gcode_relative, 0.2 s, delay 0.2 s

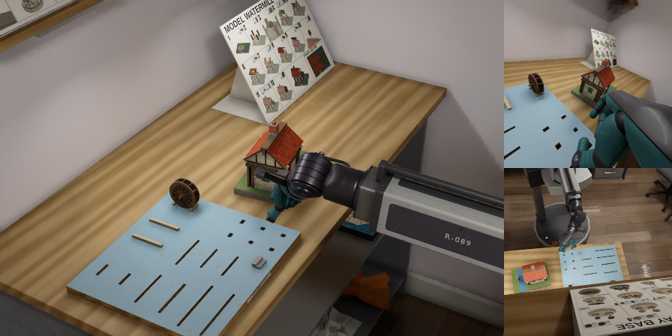R 634 -211 954, 39 1 -92, 10 -99 3, 19, tips 17 21 105, 17 75 105, 6 37 87, -9 31 79, -18 32 71. Base. Camera 344 1084 1954, 20 -80 -56, -97 -24 -2

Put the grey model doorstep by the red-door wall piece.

G91 G1 X4.8 Y29.1 Z-21.5 A0.5 B-0.5 C-6.1 S19.2
